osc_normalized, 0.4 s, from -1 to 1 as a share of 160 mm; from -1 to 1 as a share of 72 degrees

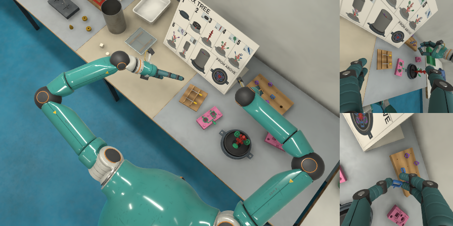R 625 -127 135, 49 -13 -86, 68 -56 47, 15, tips 0 -16 145, 12 14 145, -12 17 147. L 519 210 200, 39 -68 -62, -14 -71 69, 126, tips 0 73 146, 12 -71 147, -12 -72 147. Base. Camera 67 -38 1236, 28 16 -95, 46 -89 -1

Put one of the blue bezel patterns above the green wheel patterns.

[-0.675, 0.073, 0.055, -0.070, 0.206, 0.427, 0.99, 0.000, 0.000, 0.000, 0.000, 0.000, 0.000, 0.000, 0.000, 0.000, 0.000, 0.000, 0.000, 0.000, 0.000, 0.000, -1.00, 0.000, 0.000, 0.000, 0.000, 0.000, 0.000, 0.000, 0.000, 0.000, 0.000, 0.000, 0.000]
